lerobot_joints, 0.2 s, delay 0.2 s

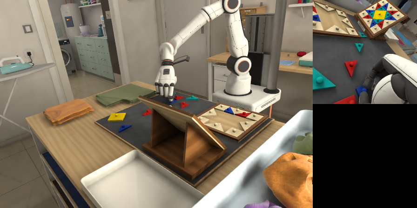R joints 30 6 120 30 60 -115, 519 -111 19, -1 0 -100, 76 65 -1, 1, tips 24 49 155, 26 81 157, 9 61 105, -14 57 94, -31 55 85. Torso joints 372. Base. Camera 1251 775 510, -53 -75 -40, -79 61 -10
{"j1.pos": 29.8, "j2.pos": 5.7, "j3.pos": 120.2, "j4.pos": 30.5, "j5.pos": 59.5, "j6.pos": -115.4, "grip.pos": 1, "thumb_x.pos": 24.0, "thumb_y.pos": 48.9, "thumb_z.pos": 154.8, "index_x.pos": 25.8, "index_y.pos": 81.2, "index_z.pos": 157.3, "middle_x.pos": 9.1, "middle_y.pos": 61.3, "middle_z.pos": 104.7, "ring_x.pos": -14.1, "ring_y.pos": 57.3, "ring_z.pos": 93.6, "little_x.pos": -30.5, "little_y.pos": 55.2, "little_z.pos": 84.8, "t1.pos": 371.6, "forward.pos": 0.0, "left.pos": 0.0, "turn_left.pos": 0.0}

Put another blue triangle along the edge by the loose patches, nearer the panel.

{"j1.pos": 29.8, "j2.pos": 5.2, "j3.pos": 119.7, "j4.pos": 29.7, "j5.pos": 60.3, "j6.pos": -114.8, "grip.pos": 0, "thumb_x.pos": 24.6, "thumb_y.pos": 52.1, "thumb_z.pos": 153.8, "index_x.pos": 26.2, "index_y.pos": 78.3, "index_z.pos": 155.6, "middle_x.pos": 9.1, "middle_y.pos": 61.4, "middle_z.pos": 97.2, "ring_x.pos": -14.1, "ring_y.pos": 57.3, "ring_z.pos": 87.3, "little_x.pos": -29.6, "little_y.pos": 56.7, "little_z.pos": 78.5, "t1.pos": 371.6, "forward.pos": 0.0, "left.pos": -0.1, "turn_left.pos": 0.0}
